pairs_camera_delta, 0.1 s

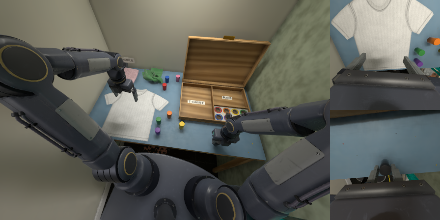R 290 177 677, 0 54 84, 99 12 -8, 36. L -214 -74 681, 0 55 84, 96 25 -16, 110. Base. Head 17 57. Camera 706, 0 -54 -84

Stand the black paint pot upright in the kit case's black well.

R: position x=+0 y=+0 z=+0 rotation rx=-0.3 ry=+0.0 rz=+0.0 grip=-6 | L: position x=+0 y=+0 z=+0 rotation rx=+0.1 ry=+0.0 rz=+0.0
